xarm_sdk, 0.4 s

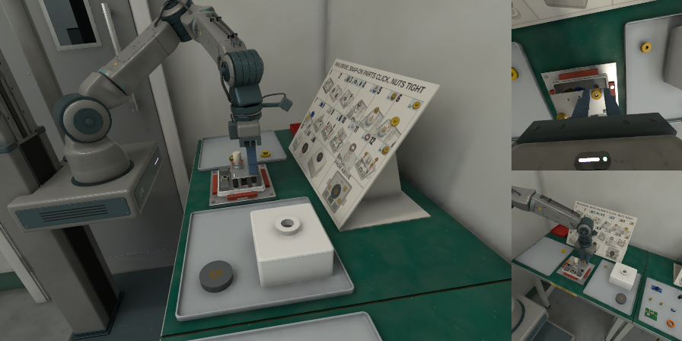R 479 -149 72, 0 -1 -100, -5 -100 1, 26. Base. Camera 447 -750 376, 6 88 -47, 99 -11 -9
arm.set_servo_cartesian([478.8, -149.3, 72.0, 179.3, -0.1, -3.0])
arm.set_gripper_position(204)
base.move(0.0, 0.0, 0.0)

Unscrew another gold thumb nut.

arm.set_servo_cartesian([478.5, -149.2, 71.8, 179.3, -0.1, 2.8])
arm.set_gripper_position(3)
